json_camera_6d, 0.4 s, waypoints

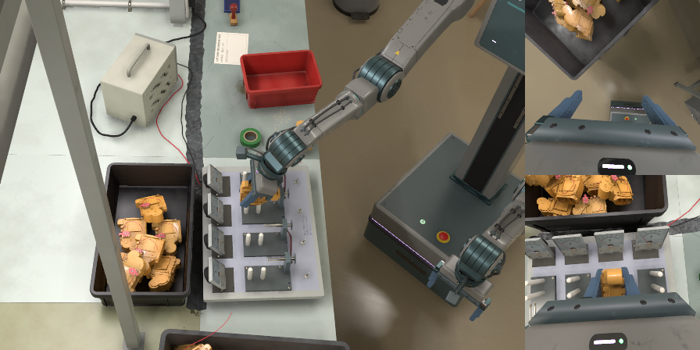R -44 53 1655, -49 55 68, -7 -80 59, 32. L 449 291 1546, -5 59 81, -72 -58 37, 110. Camera 2240, 6 -59 -81
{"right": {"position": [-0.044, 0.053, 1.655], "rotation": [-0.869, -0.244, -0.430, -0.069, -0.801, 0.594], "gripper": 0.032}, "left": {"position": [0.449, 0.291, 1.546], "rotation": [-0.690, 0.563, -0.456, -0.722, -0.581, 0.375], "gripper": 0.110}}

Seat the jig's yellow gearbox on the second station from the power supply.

{"right": {"position": [-0.048, 0.083, 1.695], "rotation": [-0.869, -0.244, -0.431, -0.070, -0.800, 0.595], "gripper": 0.000}, "left": {"position": [0.448, 0.291, 1.546], "rotation": [-0.690, 0.562, -0.456, -0.722, -0.582, 0.375], "gripper": 0.110}}
